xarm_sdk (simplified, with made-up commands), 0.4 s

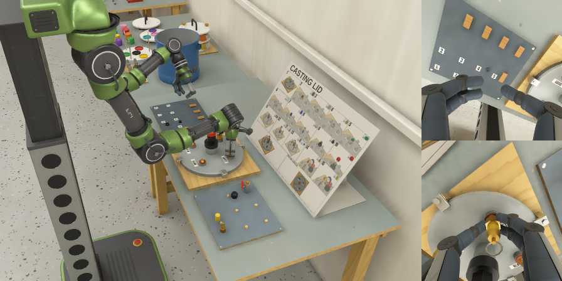R 571 -61 891, -1 0 -100, -47 -88 1, 13, tips 0 -15 144, 12 15 146, -12 15 146. L 487 302 972, 0 0 -100, 38 -92 0, 26, tips 0 22 129, 12 -21 131, -12 -21 131. Base. Camera -10 -1317 1987, 29 74 -60, 93 -36 1
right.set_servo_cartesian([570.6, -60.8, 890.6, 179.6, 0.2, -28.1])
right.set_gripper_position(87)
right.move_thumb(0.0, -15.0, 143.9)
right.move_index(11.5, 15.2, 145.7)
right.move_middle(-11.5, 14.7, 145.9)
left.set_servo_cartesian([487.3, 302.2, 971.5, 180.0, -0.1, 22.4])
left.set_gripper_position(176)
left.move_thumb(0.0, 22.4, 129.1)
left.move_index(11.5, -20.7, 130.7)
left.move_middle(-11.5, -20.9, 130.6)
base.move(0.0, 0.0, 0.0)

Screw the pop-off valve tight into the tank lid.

right.set_servo_cartesian([569.9, -61.7, 891.8, 180.0, -0.2, -29.2])
right.set_gripper_position(54)
right.move_thumb(0.0, -16.1, 144.0)
right.move_index(11.5, 16.3, 145.8)
right.move_middle(-11.5, 15.8, 145.9)
left.set_servo_cartesian([487.6, 302.2, 971.6, 180.0, -0.1, 22.4])
left.move_thumb(0.0, 21.7, 129.0)
left.move_index(11.5, -20.2, 130.6)
left.move_middle(-11.5, -21.0, 130.6)
base.move(0.0, 0.2, 0.0)
